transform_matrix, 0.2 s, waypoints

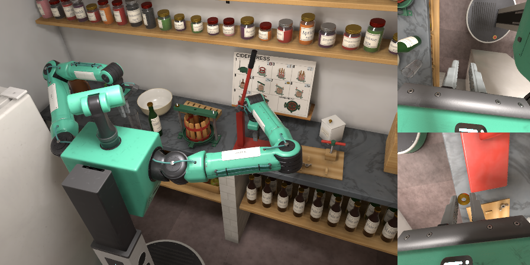R 508 -457 187, 3 -2 -100, 100 -7 3, 23. L 318 100 401, -1 -2 -100, -99 14 0, 21. Base. Camera -681 -702 1341, 67 31 -67, 32 -94 -11
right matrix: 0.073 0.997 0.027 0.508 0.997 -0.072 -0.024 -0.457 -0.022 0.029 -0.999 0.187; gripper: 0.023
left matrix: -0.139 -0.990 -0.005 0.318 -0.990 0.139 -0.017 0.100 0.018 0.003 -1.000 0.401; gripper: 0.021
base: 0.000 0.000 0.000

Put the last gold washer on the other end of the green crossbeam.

right matrix: 0.072 0.997 0.021 0.499 0.997 -0.071 -0.017 -0.396 -0.016 0.022 -1.000 0.207; gripper: 0.001
left matrix: -0.139 -0.990 -0.005 0.318 -0.990 0.139 -0.018 0.100 0.019 0.003 -1.000 0.400
